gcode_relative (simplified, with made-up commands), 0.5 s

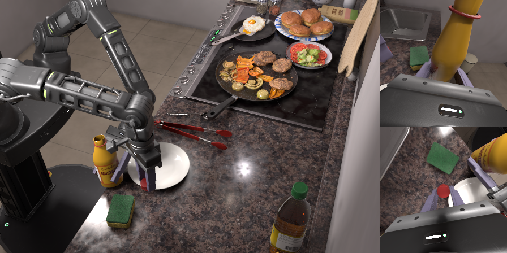R 640 -213 103, 2 -3 -100, -84 54 -3, 36. L 496 -206 62, -10 -87 -49, -99 15 -8, 59. Camera 1041 -872 1065, -27 66 -70, 93 37 -1

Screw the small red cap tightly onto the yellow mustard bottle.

T1 G91 G1 X-26.8 Y8.7 Z50.5 A-2.9 B-0.4 C34.3 S26.4
T2 G91 G1 X0.0 Y0.0 Z0.0 A0.0 B0.0 C0.0 S53.8
